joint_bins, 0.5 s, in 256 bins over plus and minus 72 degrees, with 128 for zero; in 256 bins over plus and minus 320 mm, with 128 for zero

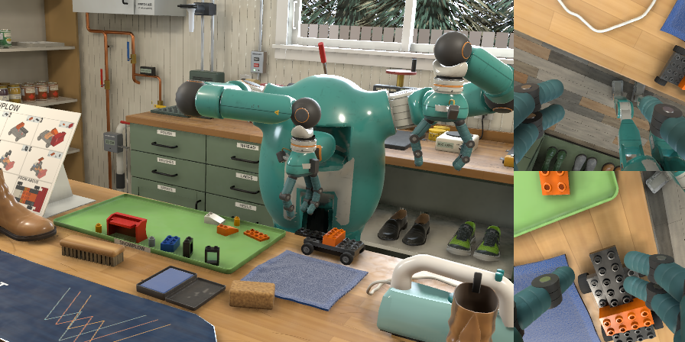R joints 101 40 -75 99 97 -89 -63, 426 -28 94, 0 -1 -100, -80 60 0, 40, tips 0 -29 146, 12 28 146, -12 28 146. L joints 102 67 -61 84 -78 110 -47, 493 272 255, 0 1 -100, 0 -100 -1, 63, tips 0 42 146, 12 -37 147, -12 -37 147. Torso joints 478. Base. Camera 1728 71 541, -95 -15 -26, -17 99 4

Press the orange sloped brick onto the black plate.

124 150 128 147 130 130 188 82 128 128 128 128 128 128 128 128 128 128 128 128 128 128 128 128 84 128 123 127 128 132 127 128 132 127 128 128 128 128
